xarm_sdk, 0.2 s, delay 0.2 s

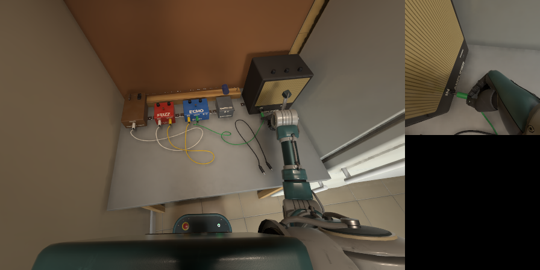R 587 -333 38, 58 40 -71, 9 -90 -43, 0, tips 14 39 125, 16 58 126, 6 44 74, -10 40 66, -21 40 59. Base. Head -1 59. Camera 120 -5 669, 51 -1 -86, -2 -100 0
arm.set_servo_cartesian([586.5, -333.0, 37.9, -149.0, -33.7, -12.7])
arm.set_gripper_position(0)
arm.move_thumb(14.4, 39.2, 125.3)
arm.move_index(15.8, 58.3, 126.3)
arm.move_middle(6.3, 43.6, 74.5)
arm.move_ring(-9.7, 40.3, 65.8)
arm.move_little(-21.5, 39.5, 59.4)
base.move(0.0, 0.0, 0.0)
head.move(-1.3, 59.0)

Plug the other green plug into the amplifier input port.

arm.set_servo_cartesian([593.6, -331.5, 40.0, -149.0, -33.7, -12.7])
arm.move_thumb(18.5, 68.8, 111.4)
arm.move_index(21.7, 28.2, 112.3)
arm.move_middle(6.3, 43.7, 72.0)
arm.move_ring(-9.7, 40.3, 62.8)
arm.move_little(-21.0, 39.5, 56.3)
base.move(-0.1, 0.0, 0.0)
